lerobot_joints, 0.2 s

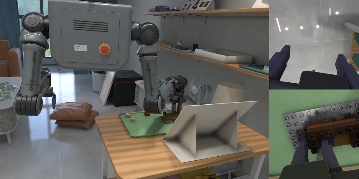R joints -12 8 33 108 47 -107 89, 259 -525 50, 0 0 -100, -23 97 0, 30. L joints -30 0 6 132 16 -102 -21, 249 302 65, 0 0 -100, 0 -100 0, 94. Torso joints 457. Base. Camera -943 -84 591, 94 -12 -31, -10 -99 8
{"right_j1.pos": -11.6, "right_j2.pos": 7.7, "right_j3.pos": 33.2, "right_j4.pos": 107.8, "right_j5.pos": 47.0, "right_j6.pos": -107.5, "right_j7.pos": 89.3, "right_grip.pos": 32, "left_j1.pos": -30.4, "left_j2.pos": 0.3, "left_j3.pos": 6.1, "left_j4.pos": 131.9, "left_j5.pos": 16.2, "left_j6.pos": -102.1, "left_j7.pos": -21.0, "left_grip.pos": 100, "t1.pos": 456.5, "forward.pos": 0.0, "left.pos": 0.0, "turn_left.pos": 0.0}

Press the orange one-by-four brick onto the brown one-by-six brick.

{"right_j1.pos": -12.2, "right_j2.pos": 9.0, "right_j3.pos": 32.9, "right_j4.pos": 109.4, "right_j5.pos": 46.4, "right_j6.pos": -109.5, "right_j7.pos": 89.7, "right_grip.pos": 32, "left_j1.pos": -30.4, "left_j2.pos": 0.3, "left_j3.pos": 6.0, "left_j4.pos": 131.9, "left_j5.pos": 16.2, "left_j6.pos": -102.1, "left_j7.pos": -20.9, "left_grip.pos": 100, "t1.pos": 456.6, "forward.pos": 0.0, "left.pos": 0.0, "turn_left.pos": 0.0}
